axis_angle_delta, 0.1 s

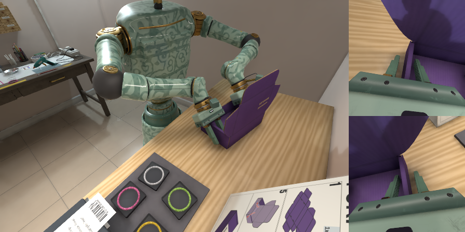R 593 -104 25, 66 -1 -75, -2 -100 0, 37. L 601 105 27, 68 -2 -73, -3 -100 0, 38. Base. Camera 830 -464 475, -64 44 -63, 61 79 -7

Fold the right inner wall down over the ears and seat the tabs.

right position: 0.4 -0.5 -1.3; rotation: -0.99 -0.17 0.00 7.6
left position: 0.1 0.5 -1.4; rotation: 0.98 -0.16 -0.07 7.0
base: 0.0 0.0 0.0
